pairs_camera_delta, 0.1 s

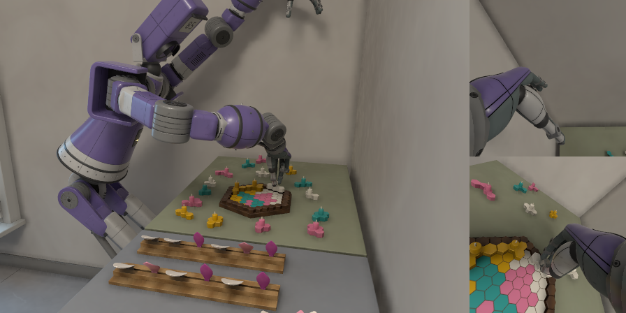R 132 79 1170, 1 96 28, 41 -26 87, 7, tips 15 35 124, 24 56 126, 6 58 125, -10 42 60. L 249 -519 1299, 20 98 4, -98 20 -9, 96, tips 15 12 123, 21 -106 124, 4 -106 125, -13 -107 122. Base. Camera 1251, 1 -96 -27

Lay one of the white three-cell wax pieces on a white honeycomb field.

R: position x=+0 y=+6 z=+2 grip=-7 thumb thumb_x=+1 thumb_y=+6 thumb_z=-2 index index_x=-1 index_y=-4 index_z=-2 middle middle_x=+0 middle_y=-2 middle_z=-1 ring ring_x=+0 ring_y=+0 ring_z=+0 | L: position x=+0 y=+0 z=+0
